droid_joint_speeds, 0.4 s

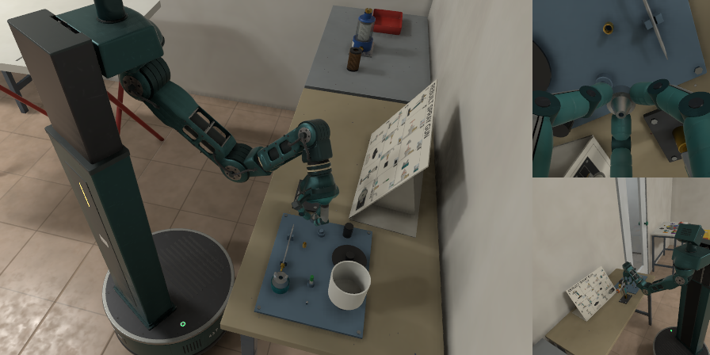R joints 68 46 92 -31 -107 -148, 222 -499 880, 0 0 -100, 46 89 0, 19, tips 0 -17 152, 15 9 152, -16 9 152. Torso joints 517. Base. Camera -395 -894 1735, 52 49 -70, 70 -72 2

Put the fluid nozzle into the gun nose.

[0.00, 0.01, 0.00, 0.00, -0.01, -0.01, 0.97, 0.000, 0.000, 0.000, 0.000, 0.000, 0.000, 0.000, 0.000, 0.000, 0.000, 0.000, 0.000, 0.000]
